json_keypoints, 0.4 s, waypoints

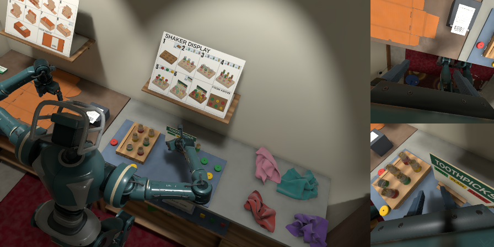R 499 -251 129, 42 52 -74, 78 -63 0, 40. L 332 361 302, 0 0 -100, 0 -100 0, 110. Base. Camera -507 -572 1566, 62 16 -77, 39 -91 12
{"right": {"points": [448.4, -313.1, 218.4, 476.0, -231.6, 129.5, 522.5, -269.5, 129.5]}, "left": {"points": [331.7, 361.1, 422.2, 331.8, 296.0, 302.3, 331.7, 426.0, 302.2]}, "base": [0.0, 0.0, 0.000]}

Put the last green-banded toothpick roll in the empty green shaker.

{"right": {"points": [473.8, -417.3, 216.9, 477.4, -334.1, 125.4, 532.3, -358.0, 125.4]}, "left": {"points": [331.6, 361.3, 422.2, 331.7, 296.2, 302.2, 331.6, 426.2, 302.2]}, "base": [-0.2, -0.2, 0.000]}
